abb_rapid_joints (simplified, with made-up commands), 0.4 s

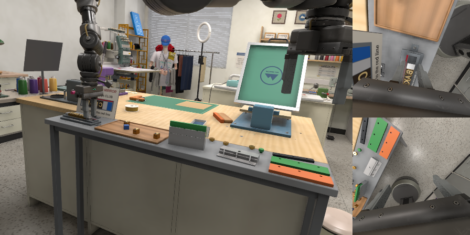R joints 29 -3 5 76 -19 -106 15, 586 -240 247, 0 0 -100, 0 -100 0, 110. L joints 38 58 -120 92 -13 -26 -115, 204 451 40, 0 0 -100, -73 -69 0, 31. Torso joints 945. Base. Camera 152 -589 295, 38 89 -24, 93 -37 8
T_ROB_R: MoveAbsJ [29.3,-2.9,5.2,76.2,-18.6,-106.0,14.8], v10, fine, tool0;
T_ROB_R: g_MoveTo 110.0;
T_ROB_L: MoveAbsJ [38.4,58.4,-120.5,91.9,-12.6,-26.1,-115.2], v10, fine, tool0;
T_ROB_L: g_MoveTo 31.0;
Set_torso [945.0];
Set_base [0.0,0.0,0.0];

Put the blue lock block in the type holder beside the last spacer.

T_ROB_R: MoveAbsJ [29.3,-2.8,5.2,76.1,-18.6,-105.9,14.8], v10, fine, tool0;
T_ROB_L: MoveAbsJ [37.9,58.1,-112.7,94.4,-20.6,-28.9,-88.5], v100, fine, tool0;
